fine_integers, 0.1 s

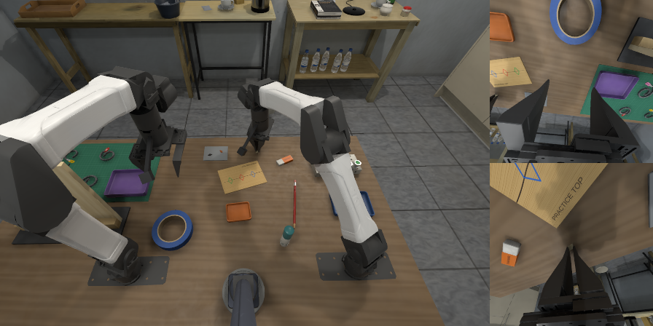R 469 -62 15, 17 -10 -98, 38 93 -3, 8. L 269 212 149, 3 1 -100, 2 100 1, 75. Camera -85 -2 639, 62 -1 -79, -2 -100 0
46928,-6166,1546,5630,28958,-1000,759,26925,21225,14923,322,31071,100,7500

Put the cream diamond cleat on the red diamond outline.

46524,-5690,3723,4902,28860,-682,334,26930,21220,14929,314,31066,97,7500
